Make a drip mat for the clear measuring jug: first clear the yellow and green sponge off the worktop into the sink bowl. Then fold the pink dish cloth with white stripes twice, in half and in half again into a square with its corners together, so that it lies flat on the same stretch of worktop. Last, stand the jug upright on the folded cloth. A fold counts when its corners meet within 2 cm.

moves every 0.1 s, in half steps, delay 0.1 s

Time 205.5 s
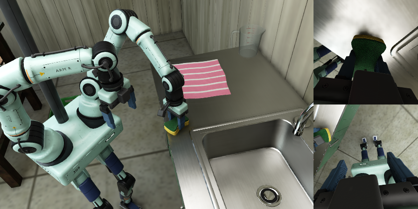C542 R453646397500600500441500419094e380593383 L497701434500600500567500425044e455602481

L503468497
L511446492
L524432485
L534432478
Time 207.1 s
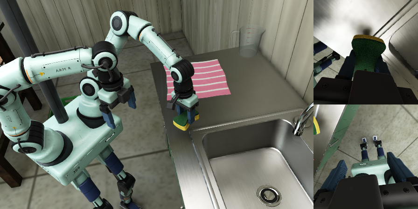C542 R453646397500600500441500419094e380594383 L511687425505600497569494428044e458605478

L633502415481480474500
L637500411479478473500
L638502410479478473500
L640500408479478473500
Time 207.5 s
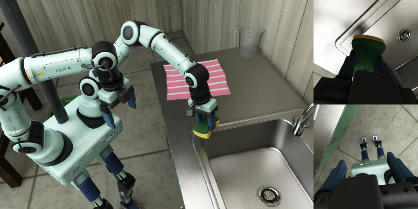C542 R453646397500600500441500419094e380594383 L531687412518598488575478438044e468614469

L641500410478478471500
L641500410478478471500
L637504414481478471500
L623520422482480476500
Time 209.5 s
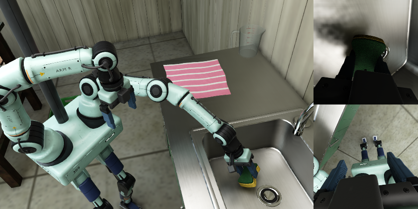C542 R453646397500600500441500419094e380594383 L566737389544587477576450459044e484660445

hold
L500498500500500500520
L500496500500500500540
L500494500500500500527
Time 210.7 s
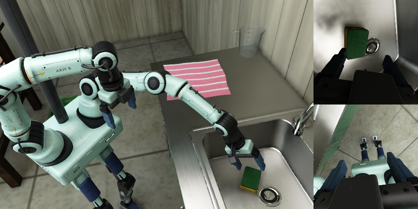C542 R453646397500600500441500419094e380594383 L566718389544587477576450459085e482649447

L497358503e486444511
L491366514e486438522
L484374530
L472390552
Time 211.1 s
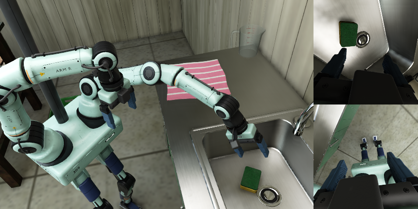C542 R453646397500600500441500419094e380594383 L565697391544587477576450459085e480639450

L464408566
L462432567
L470452555
L480472534
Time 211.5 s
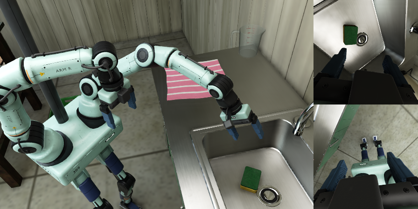C542 R453646397500600500441500419094e380594383 L560684401544586476576450459085e475625460

hold
hold
hold
hold
R501502501 L497500508500504500500
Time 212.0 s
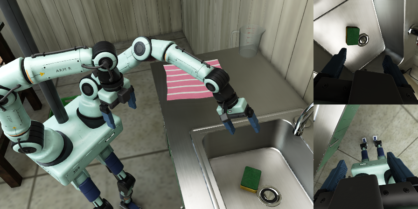C542 R453646397500600500441500419094e380594383 L559683402544587477576450459085e474623462

R501504504500502500496 L493500518503510500496
R504508507501506501500 L485500539506520500500
R503512511501510501497 L479500559509530497497
R505518514504512501500 L471500579511540497500
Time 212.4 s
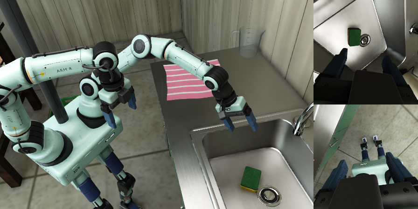C542 R453647398500600500439500421087e380594383 L557683407542587475573451452078e473621466

R505520517504514501497 L466500592513546496496
R505524517504514501500 L463500600514550497500
R508524517504516501496 L463502603514552497497
R507524518506516503500 L462502604514554497500
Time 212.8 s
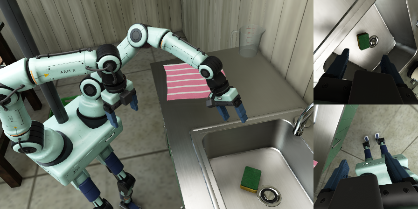C542 R454650400499600503433501425080e382594384 L552683421537588471557454432071e469616479

R507522518506516503497 L462502604514554497496
R507522518506516503500 L462502604514554497500e468484573
R507524516504516501496 L462502604514554497497
R508524517504516501500 L461502606514554497500
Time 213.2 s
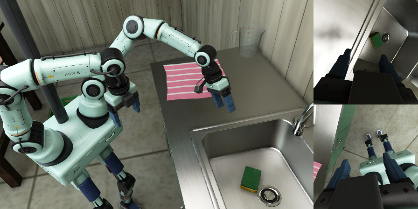C542 R455654403498600506427502432073e383594384 L546683437530590468535459416064e464613490

R508524517504514501497 L461502606514554497496
R507524518504514501500 L461502606514554497500
R505522517504516501497 L461500606514554497497
R507522518504516501500 L461502606514554497500
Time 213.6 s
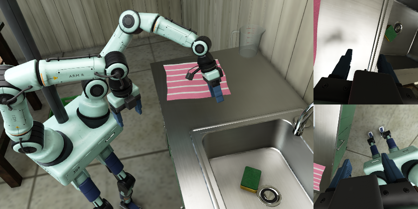C542 R457658406498600508422503438067e385595385 L541684454523592468509465407057e459610498

R505522517504516504496 L461502606514554497496
R508524517504516504500 L461502606514554497500
R508524520506516503497 L462502607514554497497
R511526526504516501500 L459502607516554496500
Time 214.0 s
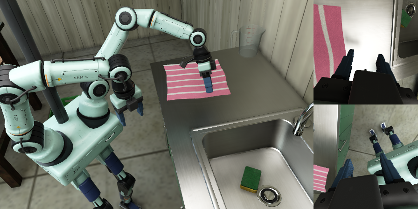C542 R458661408496599510417503445060e387595385 L535684470515594469481472406050e455609502

R517528537504516501496 L456504607514554497500e473494527
R525532557506518503500 L449506605514554497500e470492524
R533534577506520503496 L445508607514554497495e469490519
R541538594506522503500 L441510605514554497500e466484514
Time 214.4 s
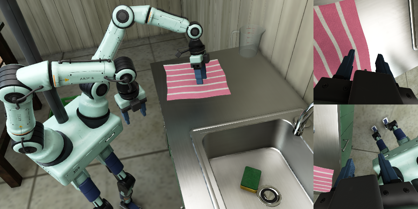C542 R461666415496599513412503453052e392597388 L528685486509596473455480413045e450608506

R547540605506522503497 L437512604516554496500e466482508
R550542611507522501500 L434512604514554497500
R551542615508524503496 L434512604514554497495
R550544617507524501500 L435512605514552497500
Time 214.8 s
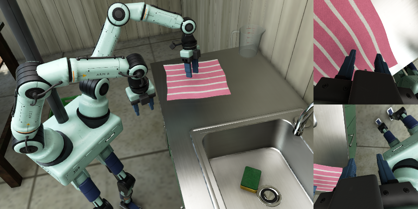C542 R468672432497598517407503463045e401601396 L518686502504598479432487428040e445605507

R550542617507524504496 L435512605514552497500
R551544615506522503500 L435512605516554496500
R552544617507524501497 L435512605514554497495
R552544617507524501500 L435512605514554497500
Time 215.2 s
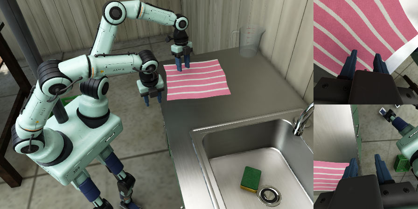C542 R476678449497598520403502476038e411608407 L508688518501599485414493449035e441602507

R551542618507524501496 L435512605514554497500e486488489
R550542617508522503500 L435512605516554496500e489490486
R550542614508522503497 L437512604516552496496e492490486
R548540607506522503500 L441510597514550497500
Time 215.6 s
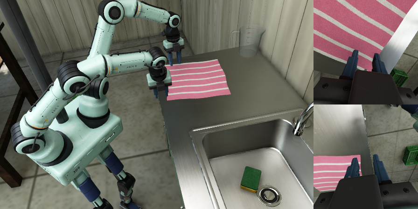C542 R484685467498597524401501488031e419619419 L498690535500600493403498474031e439601505

R544536597506520503500 L447508588513546499500
R534530578504516501500 L458508569510536499500
R525522554 L468506551507526499500
R515512533503506500500
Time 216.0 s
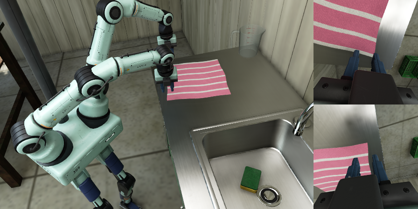C542 R490690480499596527400500497031e425632429 L491691547500600499400500495031e438600505

L491500514
L497500506
hold
R500500500
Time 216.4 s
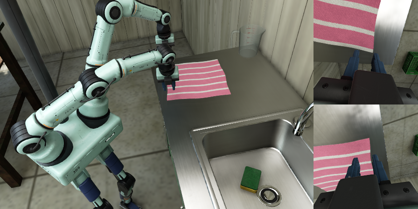C542 R491690482499596527400500498031e425635431 L490691548500600500400500498031e438600506

hold
R500502500 L499502499
R499512499496500499500 L497512497
R499528499492500500500 L493526496
R496546499486500500500 L489544494
R496560499483500500500 L485558493
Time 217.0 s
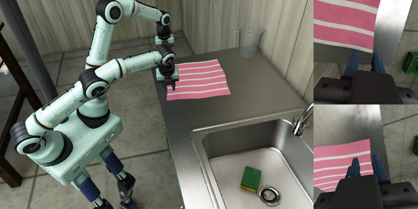C542 R491693482500597525400500498031e425636432 L489694548500600500400500498031e438601506

R496560499486500500500 L487558493
R496550499489500500500 L490550496
R497536497 L494536497
R499524499 L497524497
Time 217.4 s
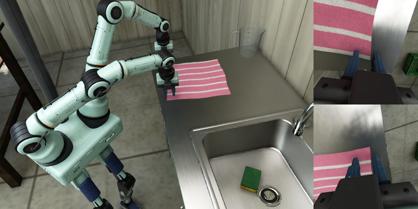C542 R490701482499598518400500498031e426638435 L488702547500600500400500498031e438602509

R500514500 L500514500
R500508500500500500491 L500506500500500500492
R503504500 L503504500
R504504501500500500492 L503504500500500500489
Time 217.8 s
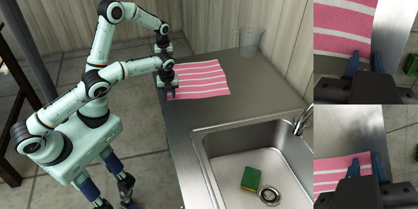C542 R490703482500599517400500498022e426639435 L487704547501600500400501498023e439603509

R506504500 L506504500
R506504500500500500494 L506504500500500500494
R508504500 L508504500
R508504500500500500495 L508504500499502501495
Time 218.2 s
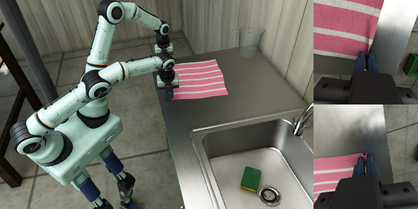C542 R491703482500598517400500498009e426640435 L488704547501600500400501498008e439603510

R508504500500500500495 L508504500
R508504500 L508504500
L507504499500500500500
hold
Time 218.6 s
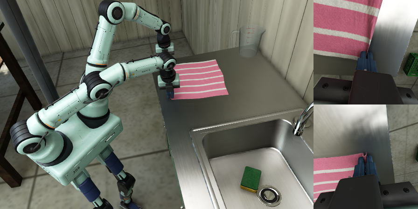C542 R492703482500598517400501498007e427642436 L489704547500600500400500499003e439603510

L503504500500500500490
hold
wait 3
R497494500501500501500 L499494499
R494480500504500501500 L494482500
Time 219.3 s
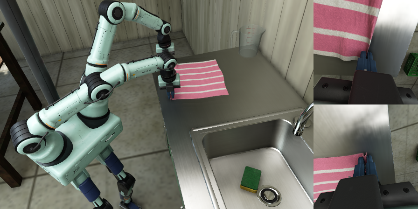C542 R492703482500598517400500498007e427642436 L489704547500600500400500499002e439603510

R489456500507500501500 L489458500
R483432500509500497500 L482434498
R479410498506500494500 L477412500
R476398498500502489500 L475398500
